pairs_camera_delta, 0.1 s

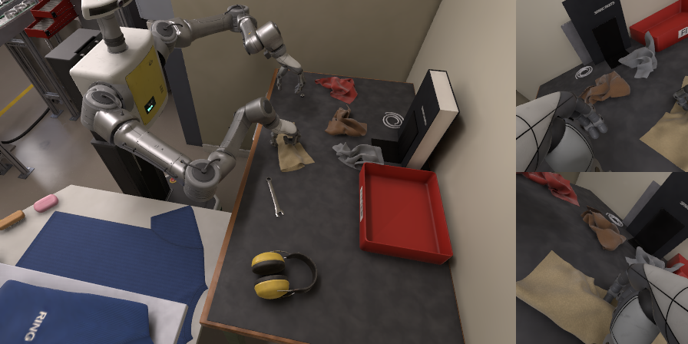R 112 -116 1227, 0 62 79, 99 -10 7, 38, tips 13 13 128, 16 89 129, 7 47 80, -11 44 71. L 130 -351 1259, -9 72 69, -99 -14 1, 54, tips 13 -16 134, 25 -86 135, 7 -86 135, -11 -86 132. Base. Camera 1820, -1 -62 -78

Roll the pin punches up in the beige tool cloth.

R: position x=+0 y=+0 z=+0 rotation rx=+0.0 ry=-0.3 rz=+0.2 grip=-1 thumb thumb_x=-1 thumb_y=+0 thumb_z=+0 index index_x=+0 index_y=-1 index_z=+0 middle middle_x=+0 middle_y=+0 middle_z=+0 ring ring_x=+0 ring_y=+0 ring_z=+0 | L: position x=+0 y=+0 z=+0 grip=+1 thumb thumb_x=+0 thumb_y=+0 thumb_z=+0 index index_x=+0 index_y=+1 index_z=+0 middle middle_x=+0 middle_y=+1 middle_z=+0 ring ring_x=+0 ring_y=+1 ring_z=+0 | base forward=+0 left=+0 turn_left=+0.0
